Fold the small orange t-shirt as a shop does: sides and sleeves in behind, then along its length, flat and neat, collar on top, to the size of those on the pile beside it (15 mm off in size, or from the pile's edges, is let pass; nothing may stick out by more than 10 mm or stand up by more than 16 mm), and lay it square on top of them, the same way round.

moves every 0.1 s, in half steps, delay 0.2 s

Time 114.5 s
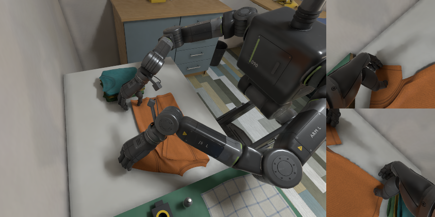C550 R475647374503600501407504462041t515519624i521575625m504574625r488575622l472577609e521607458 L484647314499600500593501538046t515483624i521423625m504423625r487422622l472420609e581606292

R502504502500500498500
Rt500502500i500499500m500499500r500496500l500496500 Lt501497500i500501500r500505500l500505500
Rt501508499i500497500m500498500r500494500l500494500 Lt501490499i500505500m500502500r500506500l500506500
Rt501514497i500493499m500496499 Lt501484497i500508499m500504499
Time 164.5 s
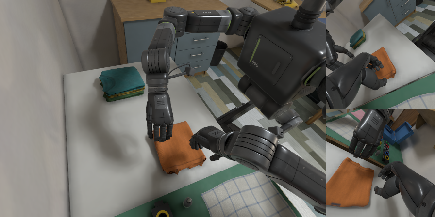C550 R507618325501600494515494401033t515523624i521571625m504571625r487572622l472573609e516574428 L544623309505600494539493408033t515477624i521429625m504429625r488429621l472427609e617598266

R483486548502526500500t500499500i500501500l500501500 L495490497502498500500r500499500l500499500
R487490546502528500500 L493492497
R491490545502530500500t501499500m501501500r500501500l500501500 L491492498500496498500t500501500r500499500
R495490546502530500500e502470540 L488492500500496498500
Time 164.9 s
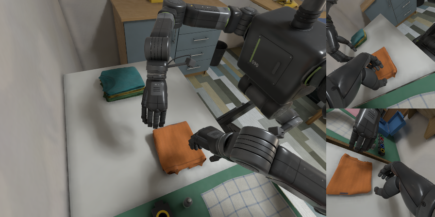C550 R503616336500600496498496400035t514522624i521572625m503572625r487572622l472574609e514570439 L543622308506600495540493409035t515478624i521428625m504428625r488428621l472426609e616598266

R498492547502530498500t500499500i500501500m500501500l500501500 L488492502t500502500i500499500m500499500r500499500l500499500
R501492547502532498500t500499500 L486494501502498498500
R505494546499534496500t500499500m500501500r500501500 L484494499502496498500m500499500
R509494545499536496500t500499500 L482494500
